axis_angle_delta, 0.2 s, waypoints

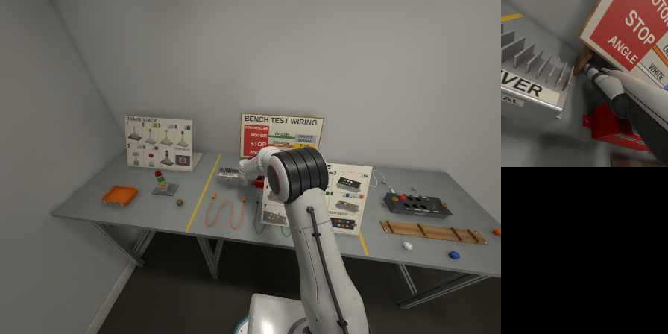R 739 237 832, 9 -5 -99, 97 -20 10, 41, tips 78 148 105, 38 203 137, 6 217 145, -25 206 138, -57 175 120. Base. Head 8 41. Camera 26 169 1578, 75 11 -66, 14 -99 0

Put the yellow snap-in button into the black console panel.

position: -0.6 0.1 0.0; rotation: 0.19 0.96 -0.20 1.0; gripper: 3.9; thumb: 0.1 -0.1 0.0; index: -0.2 -0.2 0.3; middle: 0.1 -0.1 0.1; ring: -0.1 0.0 0.0
base: 0.0 0.0 0.0
head: -0.1 0.0
